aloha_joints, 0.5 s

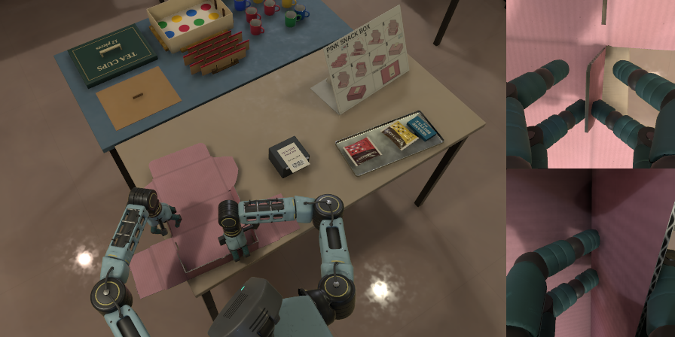R joints 75 34 -85 101 90 -93 -111, 401 -96 782, -23 1 -97, -97 3 23, 0, tips 19 1 128, 19 14 130, -19 13 130, -19 1 126. L joints 89 17 -92 58 98 -82 -53, 591 79 838, 0 -17 -99, 4 98 -17, 34, tips 19 25 131, 19 -25 131, -19 -7 127, -19 7 127. Torso joints 582. Base. Camera -121 79 2224, 47 -22 -85, -46 -89 -2
[1.558, 0.303, -1.600, 1.004, 1.713, -1.428, -0.923, 0.31, 0.019, 0.025, 0.131, 0.019, -0.025, 0.131, -0.019, -0.007, 0.127, -0.019, 0.007, 0.127, 1.307, 0.599, -1.485, 1.769, 1.565, -1.630, -1.940, 0.00, 0.019, 0.001, 0.128, 0.019, 0.014, 0.130, -0.019, 0.013, 0.130, -0.019, 0.001, 0.126, 0.582, 0.000, 0.000, 0.000]

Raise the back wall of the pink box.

[1.587, 0.485, -1.628, 1.382, 1.710, -1.395, -0.730, 0.30, 0.019, 0.025, 0.132, 0.019, -0.025, 0.131, -0.019, 0.004, 0.121, -0.019, -0.004, 0.121, 1.300, 0.593, -1.493, 1.756, 1.558, -1.626, -1.944, 0.00, 0.018, 0.016, 0.118, 0.019, -0.015, 0.113, -0.019, -0.017, 0.112, -0.019, 0.022, 0.111, 0.581, 0.000, 0.000, 0.000]
